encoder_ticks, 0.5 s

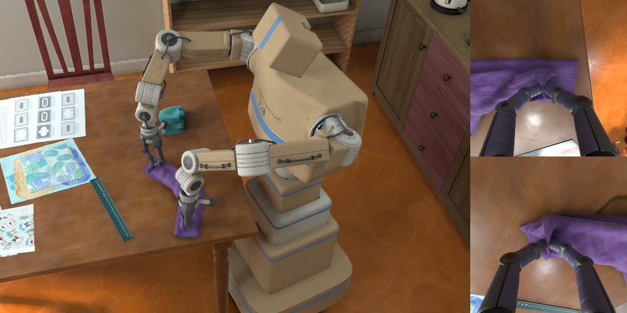R joints 102 22 -114 81 -66 13 33, 461 -211 800, 1 9 -100, -45 89 8, 0, tips 0 -9 147, 0 7 147. L joints 108 1 -129 77 -48 23 52, 460 91 799, 3 -10 -99, 49 87 -7, 0, tips 0 0 145, 0 -15 146. Torso joints 419. Base. Camera 842 1154 2265, -32 -62 -72, -89 45 1
3203,2304,752,2968,1295,2199,2421,0,0,-9,147,0,7,147,3282,2054,576,2923,1502,2307,2634,0,0,0,145,0,-15,146,419,0,0,2048

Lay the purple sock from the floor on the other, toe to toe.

3202,2304,753,2970,1295,2191,2428,0,0,0,141,0,-6,139,3280,2054,575,2922,1503,2304,2634,0,0,-5,141,0,-1,140,419,0,0,2048
